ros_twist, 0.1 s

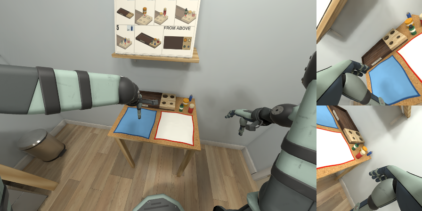R 391 -403 208, 0 0 -100, 100 0 0, 81, tips 13 -10 103, 18 89 104, 3 90 105, -11 90 102. L 503 40 250, 0 0 -100, -100 0 0, 81, tips 13 10 103, 18 -89 104, 3 -89 105, -11 -90 102. Base. Head -7 44. Camera 133 -10 624, 72 -8 -69, -11 -99 0

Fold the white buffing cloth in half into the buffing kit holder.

right_twist: {linear: {x: 0.000, y: 0.000, z: 0.000}, angular: {x: 0.00, y: 0.00, z: 0.00}}
right_gripper: {position: 0.081}
right_thumb: {thumb_x: 0.000, thumb_y: 0.000, thumb_z: 0.000}
right_index: {index_x: 0.000, index_y: 0.000, index_z: 0.000}
right_middle: {middle_x: 0.000, middle_y: 0.000, middle_z: 0.000}
right_ring: {ring_x: 0.000, ring_y: 0.000, ring_z: 0.000}
left_twist: {linear: {x: 0.000, y: 0.000, z: 0.000}, angular: {x: 0.00, y: 0.00, z: 0.00}}
left_gripper: {position: 0.081}
left_thumb: {thumb_x: 0.000, thumb_y: 0.000, thumb_z: 0.000}
left_index: {index_x: 0.000, index_y: 0.000, index_z: 0.000}
left_middle: {middle_x: 0.000, middle_y: 0.000, middle_z: 0.000}
left_ring: {ring_x: 0.000, ring_y: 0.000, ring_z: 0.000}
cmd_vel: {linear: {x: 0.233, y: 0.140}, angular: {z: -0.38}}
head: {pan: 0.00, tilt: 0.00}
